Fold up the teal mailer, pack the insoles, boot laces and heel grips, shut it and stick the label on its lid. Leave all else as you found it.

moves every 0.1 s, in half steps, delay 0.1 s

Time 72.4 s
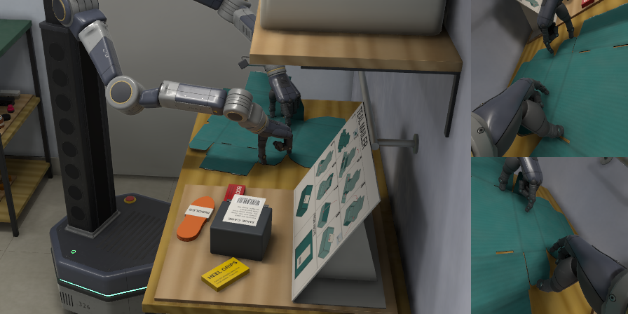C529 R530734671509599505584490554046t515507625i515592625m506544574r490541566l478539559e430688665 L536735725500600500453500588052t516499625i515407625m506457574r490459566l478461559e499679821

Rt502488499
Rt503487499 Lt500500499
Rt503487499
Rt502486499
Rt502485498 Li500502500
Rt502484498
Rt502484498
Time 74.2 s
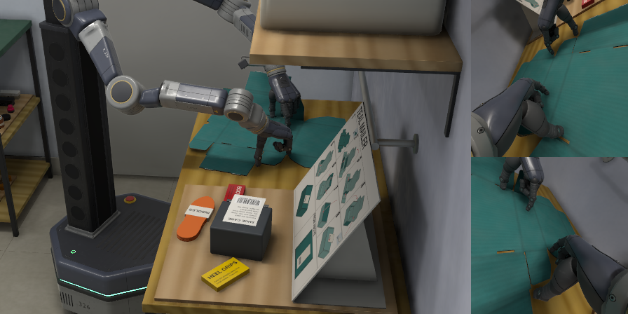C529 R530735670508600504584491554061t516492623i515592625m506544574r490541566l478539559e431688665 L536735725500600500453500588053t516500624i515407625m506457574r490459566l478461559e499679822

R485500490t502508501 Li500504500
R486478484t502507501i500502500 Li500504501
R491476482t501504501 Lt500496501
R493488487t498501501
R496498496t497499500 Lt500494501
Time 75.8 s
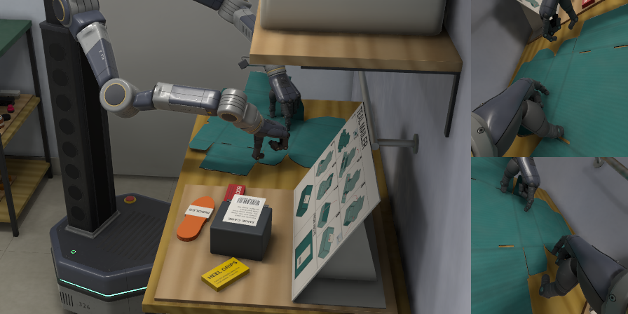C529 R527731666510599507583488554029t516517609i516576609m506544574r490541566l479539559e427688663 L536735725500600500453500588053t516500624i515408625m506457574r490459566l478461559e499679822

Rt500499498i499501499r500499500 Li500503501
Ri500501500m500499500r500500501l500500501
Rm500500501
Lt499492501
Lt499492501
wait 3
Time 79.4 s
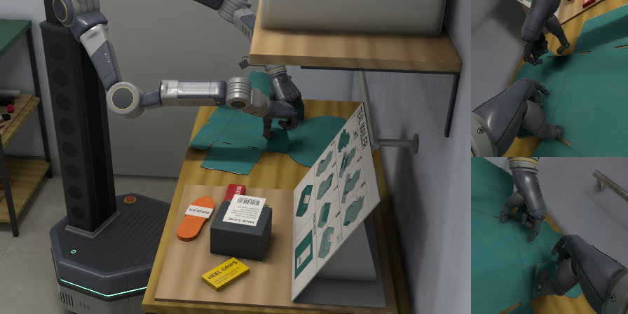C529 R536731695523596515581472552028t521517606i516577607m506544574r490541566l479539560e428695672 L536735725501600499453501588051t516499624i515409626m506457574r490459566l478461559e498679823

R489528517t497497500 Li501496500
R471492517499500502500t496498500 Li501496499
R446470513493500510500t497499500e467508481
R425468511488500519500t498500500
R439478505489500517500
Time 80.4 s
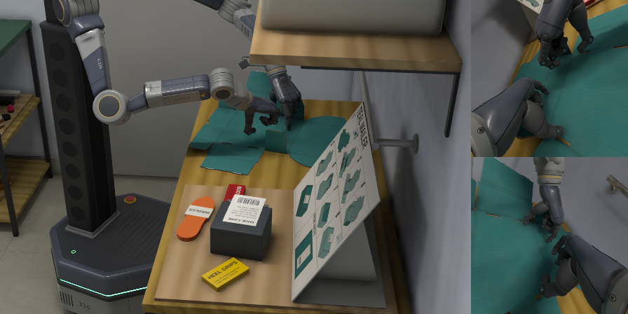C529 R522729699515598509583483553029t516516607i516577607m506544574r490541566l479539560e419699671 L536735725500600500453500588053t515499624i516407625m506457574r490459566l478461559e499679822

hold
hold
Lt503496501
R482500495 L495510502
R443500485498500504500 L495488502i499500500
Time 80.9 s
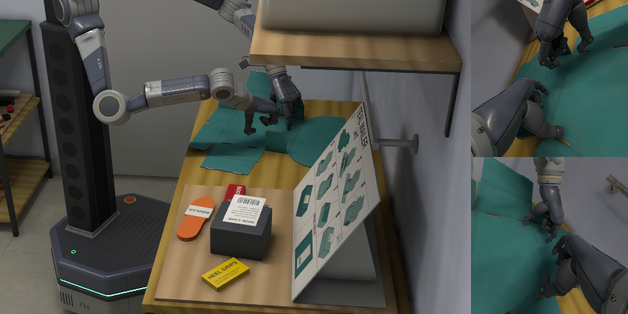C529 R520729699515598509583483553029t516516607i516577607m506544574r490541566l479539560e418700671 L536735725500600500453500589052t516499624i515406625m506457574r490459566l478461559e499679822

R411502476497498505500 L479472505500502500500
R397502473497498505500 L448474514498504499500t499500500e493496528
R396506470 L421490523500506500500t497502500i500501501e483506538
R403514462498498504500 L411498525500506500500t497503499e477516538
R410522452 L413500526500508500500
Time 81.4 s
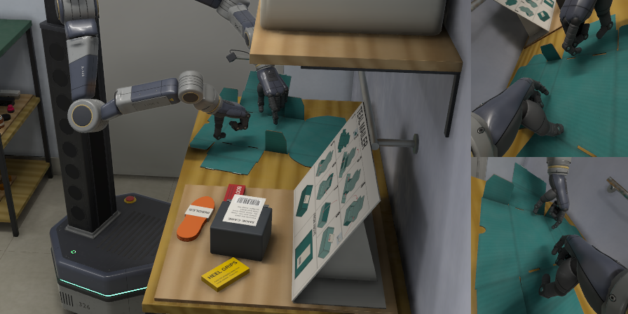C529 R497730691512599508583486554029t516516607i516577607m506544574r490541566l479539560e401707676 L524731728500600500456500590050t516497625i515407625m506457574r490459566l478461559e497679828

R412528447 L416502525500508500500
R426526456499500502500 L415502522502508501500
R460514478 L414500524502508501500e476514526
R487504494 L428508522500506500500e477512524
L461530512
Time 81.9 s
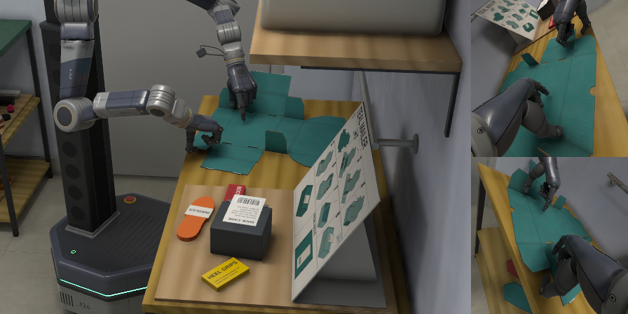C529 R480736681511599507583487554029t516516607i516577607m506544574r490541566l479539560e388713688 L499732736501600500463500593052t515499624i515407626m506457574r490459566l478461559e487685839

L487540503
L498526499
hold
Lt501498501i501500499
hold
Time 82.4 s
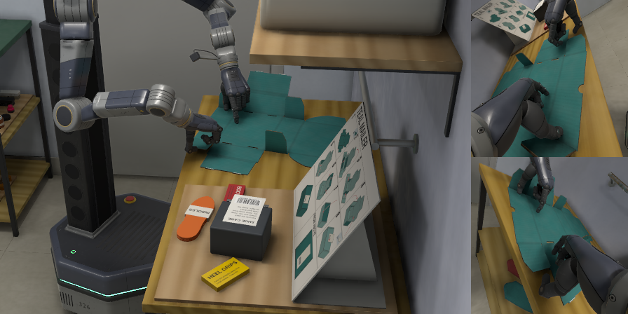C529 R480736682511599507583487554029t516516607i516577607m506544574r490541566l479539560e388713688 L498735735501600499463501593053t514500624i514408626m506457574r490459566l478461559e486687839

Li502499499
Li502499500
R498498499 Lt502496501
Li502499501
hold
Lt501496501
hold
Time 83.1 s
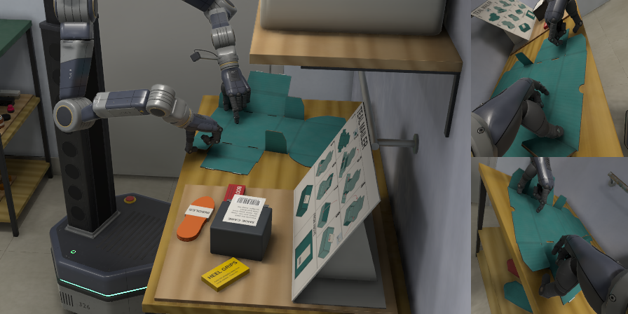C529 R480736681511599507583487554029t516516607i516577607m506544574r490541566l479539560e388713688 L498735736500600500463500593053t515500625i515408625m506457574r490459566l478461559e486687838

hold
R500512504 Lt501495500
R500526509e495502511
R503522513e496500509
R505508516
R505506521
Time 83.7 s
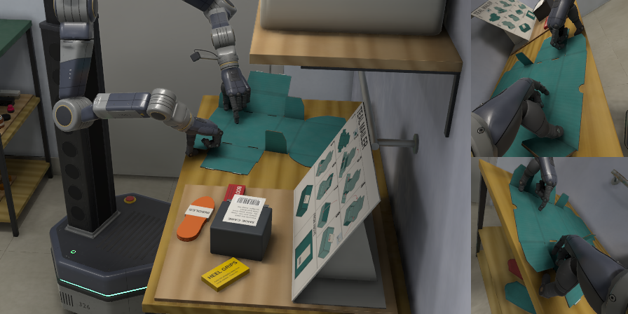C529 R480739683511599507583488554029t516516607i516577607m506544574r490541566l479539560e387713689 L498735736501600500463501593053t515500624i515407625m506457574r490459566l478461559e486687839

R505504521t501500500 Lt501495501
R504494518
R504478515 Lt501494501
R504460515501496498500
R505450521504492496500
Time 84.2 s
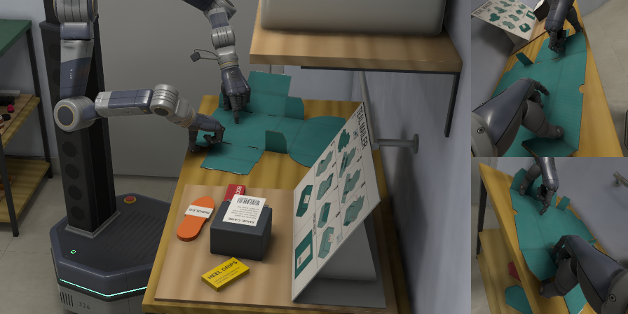C529 R482736687510599507583488555029t516516607i516577607m506544574r490541566l479539560e389713689 L498735736500600500463501593053t515500624i515408625m506457574r490459566l478461559e486687839

R507450530505492494500
R508456538504492493500 Lt501493501
R509466540503492495500t500501499 Li502500501
R510478543504492496500
R511492546504492496500 Lt501493500
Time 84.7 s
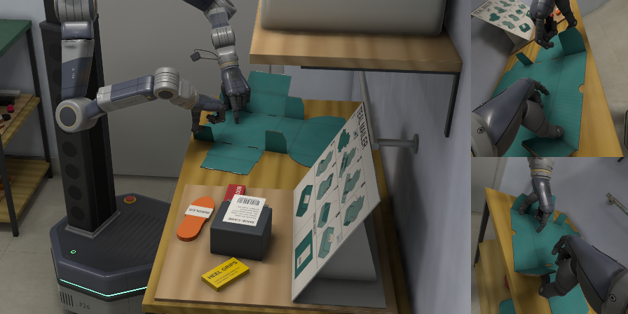C529 R484725696515598511578482560030t516516607i516577607m506544574r490541566l479539560e391712686 L498735736500600500463500593052t515499624i515407625m506457574r490459566l478461559e486687838

R512506551505490494500 L499520502
R512524551508488493500
R511540550508486493500
R506548537506486492500 Lt501493501
R503552521508488493500t500499500 Li502500500
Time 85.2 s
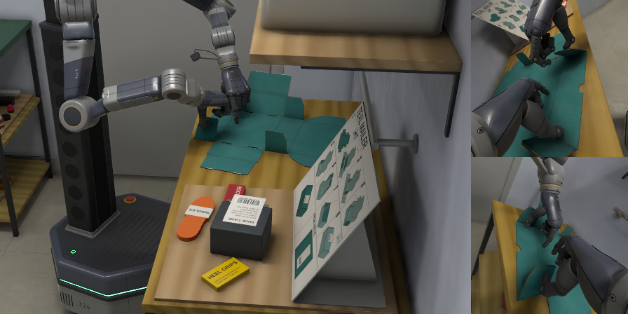C529 R487729709519597518570474567028t516517606i516577607m506544574r490541566l479539560e391714690 L498735736501600499463501593052t515499624i515407626m506457574r490459566l478461559e486687839

R511532505504502496500e492504516
R521502495500520500500e496502509 Lt501492501i501501499
R524486492496530503500e501502507
R529482492496532503500
R543480481494522508500e535488453
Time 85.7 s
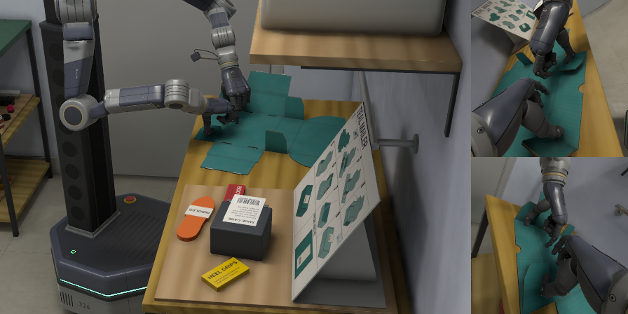C529 R492734711522596517576472558029t516517607i516577607m506544574r490541566l479539560e391715694 L498735736500600500463500593053t515499624i515407625m506457574r490459566l478461559e486687838

R564476467489508517500e577466400
R556478472491502513500e574462414 Lt501492501i501502501
R527488487496500504500e535480466
hold
R497498501
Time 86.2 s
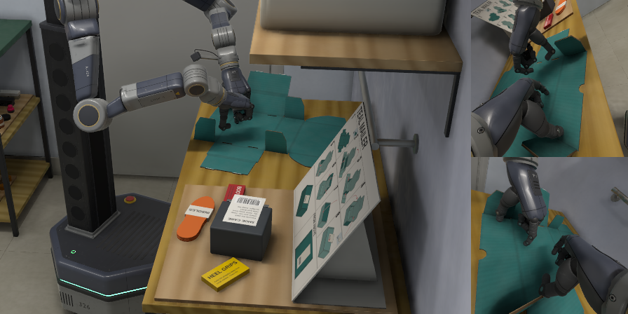C529 R503729705514599510582483554029t516517607i516577607m506544574r490541566l479539560e403709679 L498735736500600500463500593053t515500624i515407625m506457574r490459566l478461559e486687839

Li501502501
Lt501491501
hold
hold
hold
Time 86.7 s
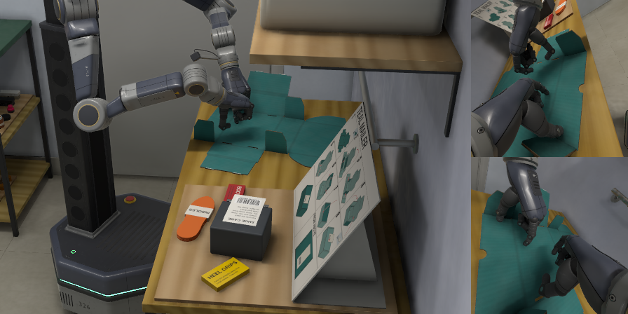C529 R503729706515598510582482554029t516517607i516577607m506544574r490541566l479539560e403709679 L498735736500600500463500593052t515499625i515407626m506457574r490459566l478461559e486687839

R506496461499490502500t500505500i500495500 L499496502
R514492420496478503500 L507476499
R502490403496476498500 L540474487500494500500t500499500
R482496406498478495500t501503500i501495500 L570486477500488500500t499506499i499499499
R471500407496478494500 L585496473500484500500t499507499e530486463
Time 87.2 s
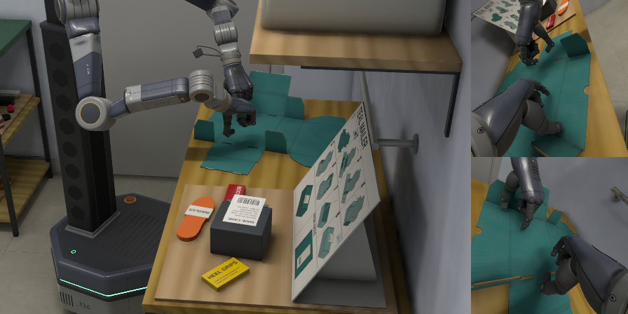C529 R504728689513599510573483566022t516521607i517572607m506544574r490541566l479539560e406703670 L504731734500600501461499592044t516492625i516409626m506457574r490459566l478461559e490685835

R468502408496478494500 L580502475498484499500t499506499e527486464
R470512409496480494500t500501499i500499500 L550522485
R473520411496480491500t500500499i500499500 L515540496
R478530411496478489500t500505498i501494498m500500498r500500498l500500498 L499530502
R483534418497480487500t500501500i500499500m500499500r500499500l501500500 L496518504
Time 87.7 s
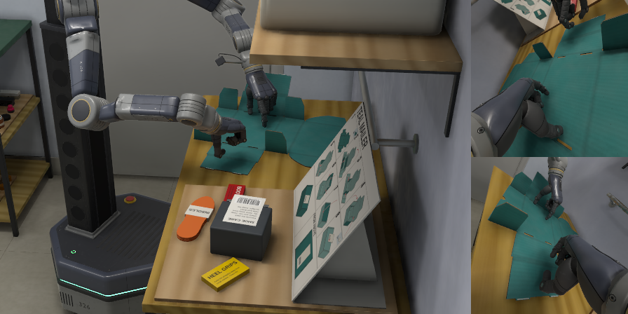C529 R496731664519598510557481580018t517523606i517568607m506544574r490541566l479539560e405697662 L518735729500600499453501588051t515499624i515408625m506457574r490459566l478461559e492684830

R493524452499488493500t500505499i500495498m500500498r500500498l500500499
R498510486t500500501i499503501m500500501r500500501l500500501 Lt501500501
L497518505i501499501
R499498502498500499500t500498501
Lt501500500i501498501
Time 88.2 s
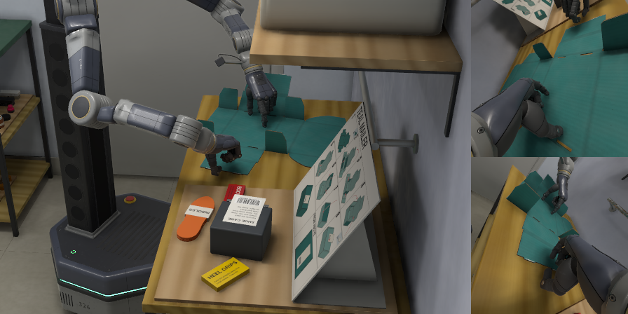C529 R495735655522597511550479584014t517527606i517567607m506543574r490540566l478539559e407695661 L518735729500600500453500588051t514499624i515409625m506457574r490459566l478461559e493684830

R502500501 Lt501500500
hold
R501502503e498496495
R501516507
R501528512 Li500497499
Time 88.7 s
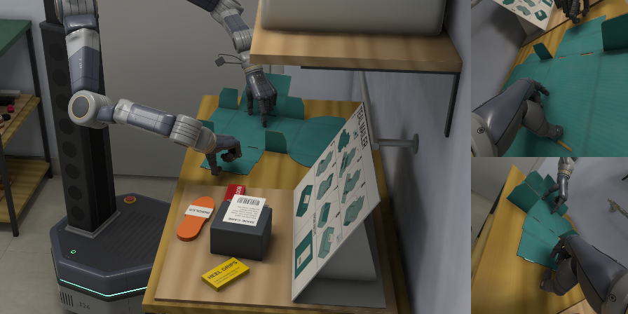C529 R495736655523597511550479584016t517525606i517568607m506544574r490540566l478539560e406695660 L518735729500600499453501588051t515499625i515409626m506457574r490459566l478461559e492684830

R504522518 Lt501500500
R506508519
R506506523 Li501497499
R505502525 Li501496499
R504488518505500498500t501500501
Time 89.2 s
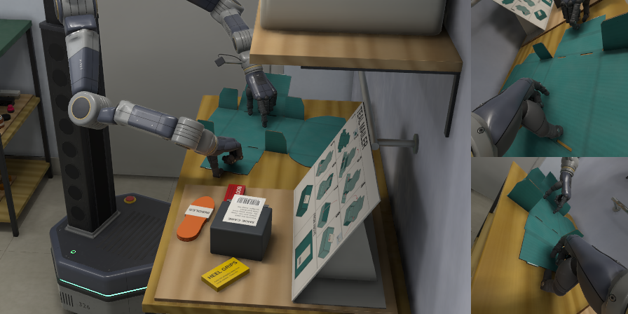C529 R496739659523597510550479584016t516525606i517568607m506544574r490540566l478539560e406697662 L518735729500600499453501588051t515499624i515408625m506457574r490459566l478461559e492684830

R504472515509500496500
R506454523513500493500t502503499
R506450528518500491500
R498474504519498489500t502505497 Lt503498500i501496500
R490502475515498492500t503506497 L496518504502500501500t503497500
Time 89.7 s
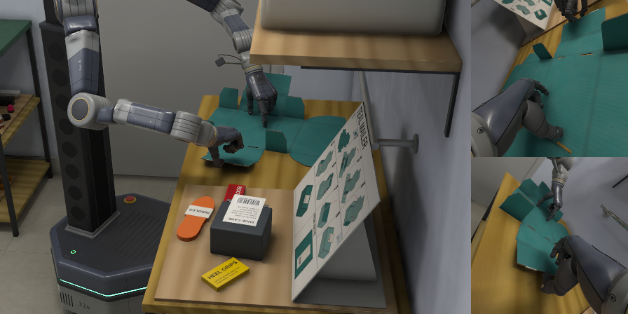C529 R497730662529594520549468581019t516522608i517568607m506544574r490540566l478539560e406697663 L518735729500600500453500588054t513501624i515407625m506457574r490459566l478461559e492684830

R491508473 Lt504497501
Rt500501499 Lt503497501i500498501
Rt499498500 Li500499501
R500500500t499498501 Lt504496501
R500502500500502500500t498494501i499505500 Li500499500
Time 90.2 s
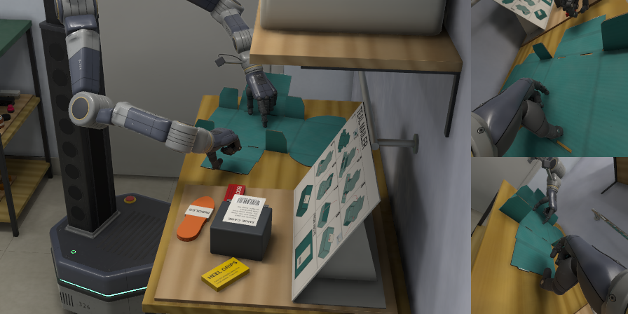C529 R496731658531592525547463580014t518527605i517568607m506544574r490540566l478539560e407697662 L518735730500600499453501588053t514500624i515406626m506457574r490459566l478461559e492684830

R504506500496512509500t498490501i499509500
R507512499493520519500e490502497
R509512500490524524500 Li500500499
R510512498490524524500
R509512500490524524500 Lt505495501
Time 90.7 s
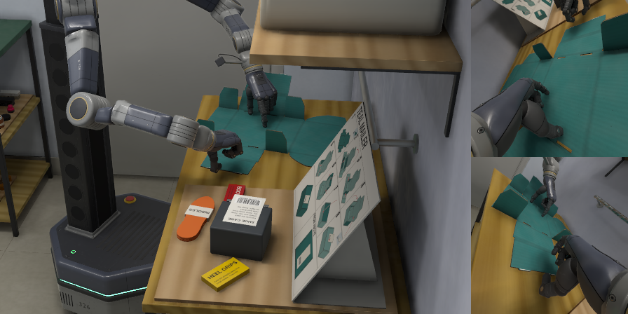C529 R497733657520597515563475573029t516516607i516577607m506544574r490540566l478539560e405697662 L518735729500600500453500588053t514500624i515406625m506457574r490459566l478461559e493684830

R507514499489522521500 Lt505495500
R504524502494514513500 Lt505494500
R502530505 Li500501501
R504520511 Lt505494501
R506506514 Lt505493501i499502501
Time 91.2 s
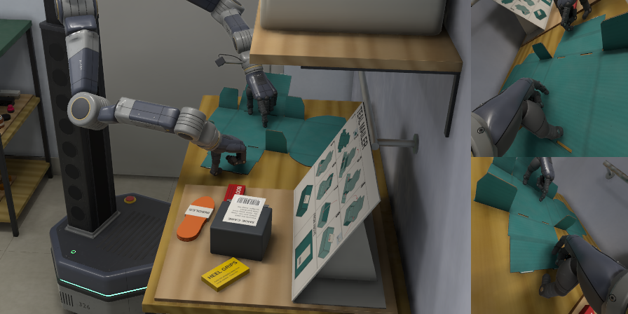C529 R498739658509599508575487565029t516516607i516577607m506544574r490540566l478539560e406698663 L518735730500600500453500588054t514500624i515406625m506457574r490459566l478461559e492684830

R506504519
R504504520t501500500 Li499503501
R502504514
Lt505493501
Li500502500
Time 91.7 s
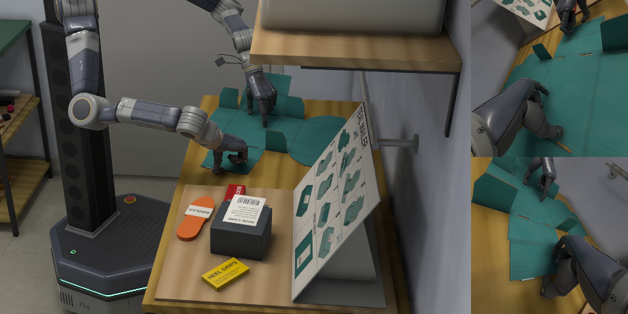C529 R499739660510599508575488565030t514516607i516577607m506544574r490540566l478539560e406698663 L518735729501600499453501588052t515499624i514407626m506457574r490459566l478461559e492684830

Rt503501500
R501504507 Li501502500
R501498507t504502499 Li501502500
R502490510 Lt503496501
R501482512 Lt502496501
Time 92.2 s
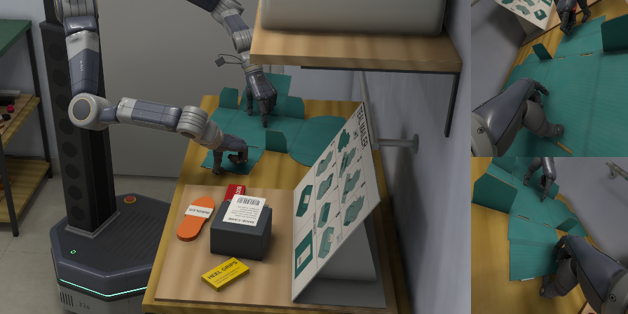C529 R499738660509599508575488565030t515515607i516577607m506544574r490540566l478539560e406698663 L518735729500600500453500588050t517497625i515408625m506457574r490459566l478461559e493684830

R501480512 Lt501496501i501502500
R503488513t504503499 Lt501497501
Lt500497500
Rt504503498
R501498512t504503498
R501496512 Lt499498500
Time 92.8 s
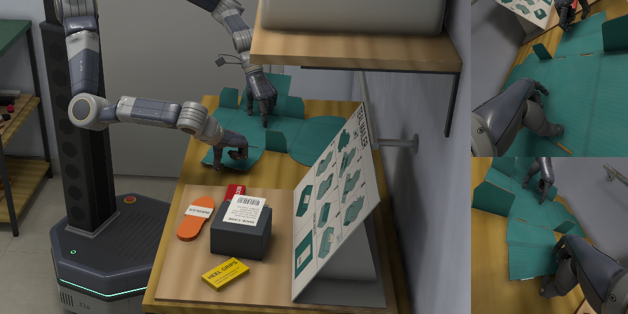C529 R499736660510599508575488565030t515516607i516577607m506544574r490540566l478539560e406698663 L518735729500600500453500588050t517498625i514408625m506457574r490459566l478461559e493684830

R503486513t504503498
R503472513 Li502501501
R504464515 Lt499498500
R504462518
R505462521e504488488 Lt498499500
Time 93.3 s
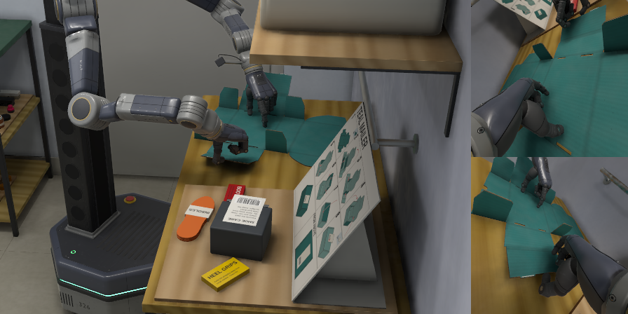C529 R499731661510599508575488565028t517518606i516577607m506544574r490540566l478539560e406697662 L518735729500600500452500588050t517498624i515408625m506457574r490459566l478461559e493684830

R505462521t502500499
R504462522
R506462523t499498500 Lt497500500
R508462524t497498501
R506466523t497498501
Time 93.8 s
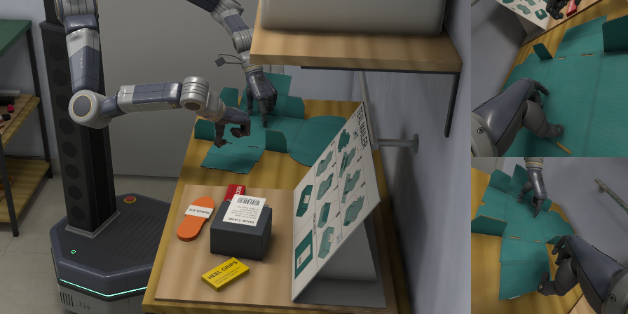C529 R501719667510599508575487565027t519518606i516577607m506544574r490540566l478539560e408694660 L518735729500600500452500588050t517497624i515408626m506457574r490459566l478461559e492684830

R504478515 Lt496500500
Rt499499500 Lt496501500i502501500
R500500500
Lt495501500
R499504497 Lt495501500
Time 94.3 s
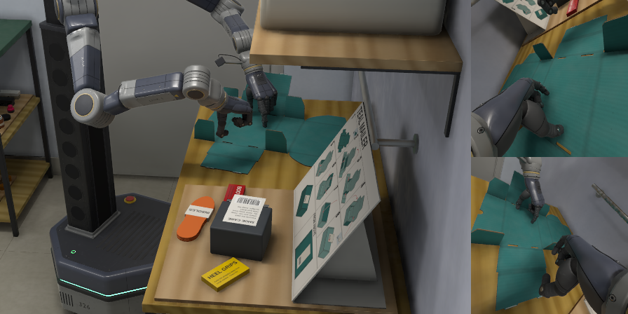C529 R501716669510599508575487565029t516517607i516577607m506544574r490540566l478539560e409694659 L518735729500600500452500588050t516498624i515408625m506457574r490459566l478461559e493684830

R493522479
R487544460
R485556454 Lt495502500i501500501
R487558460
R490564470 Lt496502500
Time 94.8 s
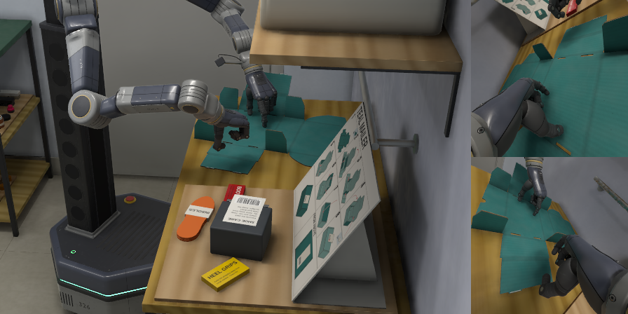C529 R499724662510599508575487565029t516517607i516577607m506544574r490540566l478539560e407695660 L518735729500600500452500588050t516498625i515408625m506457574r490459566l478461559e493684830

R494566481
R498554495e497506505
R501536503 Lt496503499
R502518510 Lt497503499
R504506518 Li501499499
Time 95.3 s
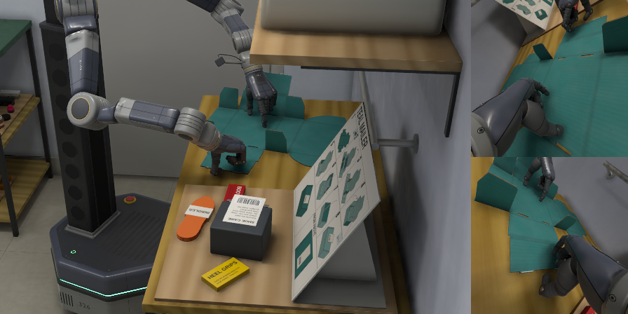C529 R498739658510599509575487565029t516517607i516577607m506544574r490540566l478539560e405698662 L518735729500600499452501588050t515498625i515409626m506457574r490459566l478461559e492684830

R507504521
R505502521 Lt498503499
R503490517t501500500
R504478515 Lt498503500
R504468515t503501500
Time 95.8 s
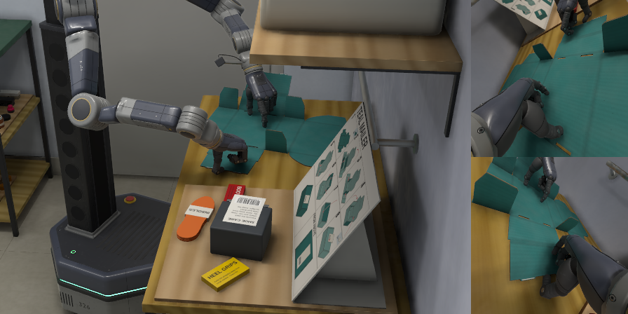C529 R499738661510599508575488565030t514515607i516577607m506544574r490540566l478539560e405698663 L518735729500600499452501588052t515499624i515408625m506457574r490459566l478461559e492684830

R504468520 Lt499502501i501498501
R506470523t504502499
R507472526 Lt500501500
R508476529t505504498
R507478530t505504498
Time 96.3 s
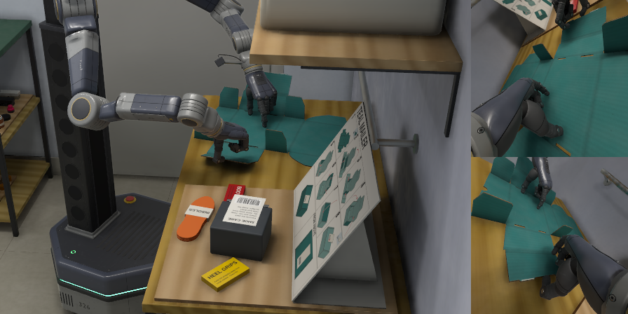C529 R500730663510599508575488565031t514514608i516577607m506544574r490540566l478539560e406697662 L518735729500600499452501588052t514500625i515409626m506457574r490459566l478461559e492684830

R510482534t505504498 Lt501501500
R511486537 Lt501500500i501497500
R508496529t504503498
Lt502500500
Li502497499
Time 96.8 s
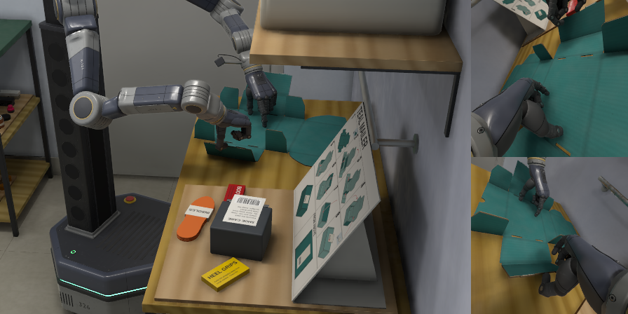C529 R501725668510599508575488565027t518519606i516577607m506544574r490540566l478539560e408697662 L518735729500600499452501588052t514499624i515408626m506457574r490459566l478461559e492684830

Rt501499500
Rt501498500
Rt500497501
Rt500497501 Li501498500
R501510512t500497501 Lt502500500
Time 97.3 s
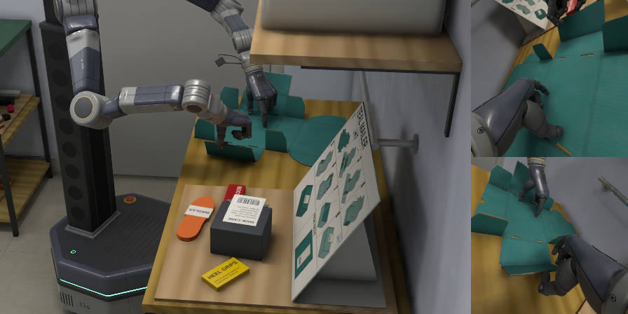C529 R501725668510599508575488565027t518519606i516577607m506544574r490540566l478539560e408697662 L518735729500600500452500588052t515499624i516408625m506457574r490459566l478461559e493684830

Rt500498500
Lt502499500
Li500498500
hold
R497508501504498497500
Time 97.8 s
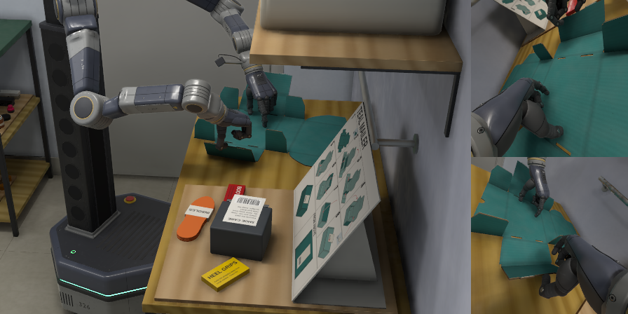C529 R501725668510599508575488565030t516516607i516577607m506544574r490540566l478539560e408697662 L518735729500600500453500588052t515499624i515407625m506457574r490459566l478461559e492684830

R491506487507492495500
R485508472509488487500
R480514463508484479500 Li500498501
R480522468509482478500t500508499i501492500
R486528479509480478500t500512499i501488500 Lt502499501
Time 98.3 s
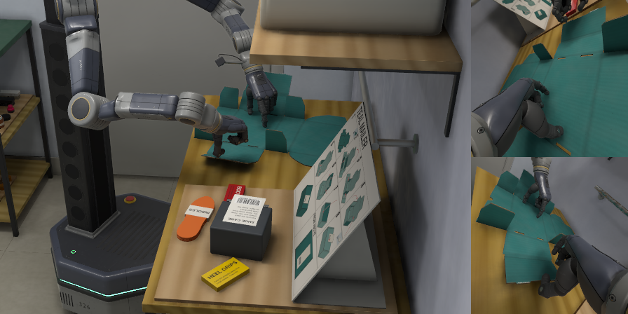C529 R498727662519597515565476572029t517516607i516577607m506544574r490540566l478539560e405698663 L518735729500600499453501588052t515499624i515408626m506457574r490459566l478461559e492684830

R490530488508482479500t500512500i501489500 Lt502499501
R490532493507482481500t500499500i500500499
R496524504507484486500t500501499i500498498m500500498r500500498l501500498e503498499 Li500498499
R504512524504492491500t500499500i500498500m500500501r499500500l501500500e500504504
R508496533502498496500t500502500m500500501r500500501
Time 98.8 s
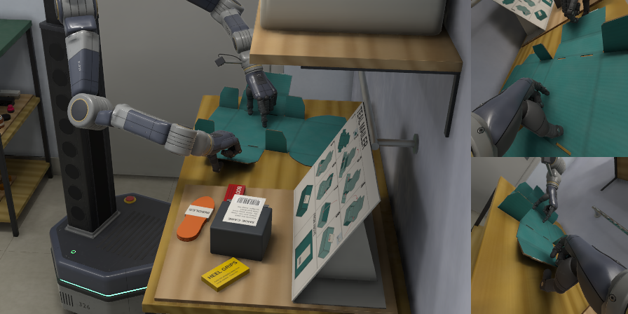C529 R496734661532591526549461578017t517524606i517568607m506544574r490540566l479539559e405699663 L518735729500600499453501588052t515499625i515408626m506457574r490459566l478461559e492684830

R506482528t501503500m500500501r500500501l500500501 Lt503498500
R504474518501500498500t501504499i501497499m500500499r500500499l500500499
R506474514504498493500t501509497i501493497m500500497r500500497l500500498
R506482510504496491500t501511496i502490495m500500497r500500497l501500497
Rt501508497i501494497m500500497r500500497
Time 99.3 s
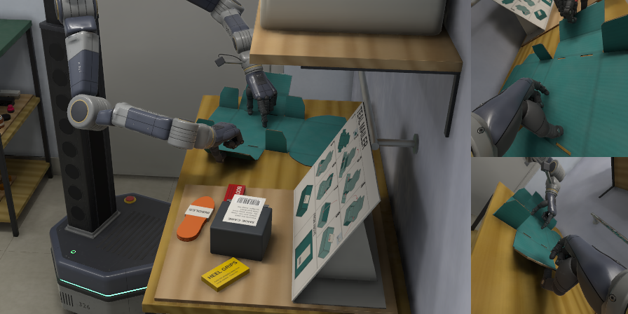C529 R498729667536589529545457578006t518531605i518561606m506543572r490540564l479539558e405700665 L518735729500600500453501588052t515499624i515408625m506457574r490459566l478461559e492684830

Rt500496503i499505503m500500502r500500502l500500502
Rt499494503m500500503r500500502l500500502
Ri499499504r500500503l500500503
Ri500496501l500500501 Lt503497501
hold
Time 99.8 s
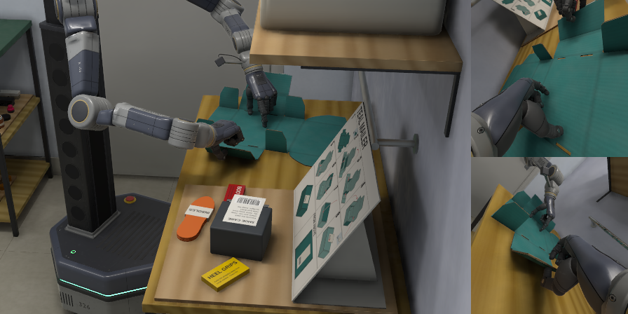C529 R498729667537588529544456578009t517528606i518561608m506543574r490540566l479539559e405700665 L518735729500600500453501588052t515499624i515408625m506457574r490459566l478461559e492684830

Ri501494500
hold
Ri501495500
Rt500502500i500499499
Rt500505498i500497497m500500499r500500499l500500499
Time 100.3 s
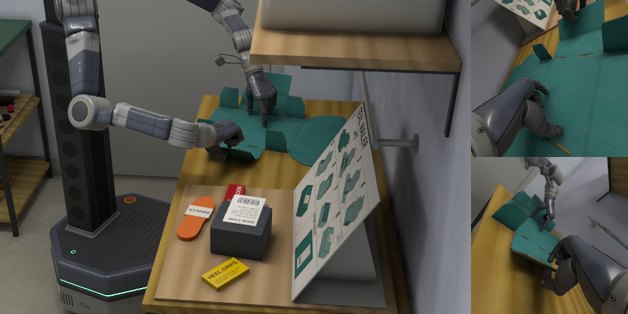C529 R499729667537588529544456578006t517528607i519554608m506544574r490540566l479539560e405700665 L518735729500600500453500588052t515499625i515408625m506457574r490459566l478461559e493684830

Rt501509496i501493495m500500497r500500497l501500497
Rt501511495i502491494
Rm500500497r500500497l501501497
Rt501509497i502491496m500500497r500500497l501501497
R504482511494500504500t501509496i502490495m500500497
